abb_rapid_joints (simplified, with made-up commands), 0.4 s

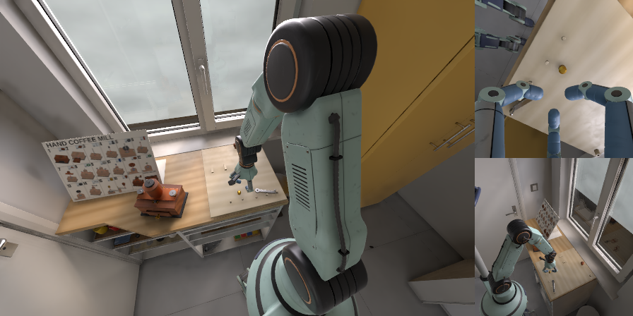R joints 7 21 130 3 24 0, 356 -44 100, -1 1 -100, 99 -16 -1, 35, tips 0 -25 133, 22 13 133, -22 13 133. Torso joints 314. Base. Camera 37 173 733, 57 -31 -76, -48 -88 0
MoveAbsJ [7.3,21.4,130.4,2.8,24.3,-0.5], v10, fine, tool0;
g_MoveTo 34.7;
Set_thumb [0.0,-25.2,132.8];
Set_index [22.0,12.9,132.6];
Set_middle [-21.8,12.7,132.8];
Set_torso [314.5];
Set_base [0.0,0.0,0.0];

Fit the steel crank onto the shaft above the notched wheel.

MoveAbsJ [16.3,27.7,132.1,3.9,16.4,-19.0], v200, fine, tool0;
g_MoveTo 35.1;
Set_thumb [0.0,-25.4,132.9];
Set_index [22.3,13.0,132.7];
Set_middle [-22.0,12.9,132.9];
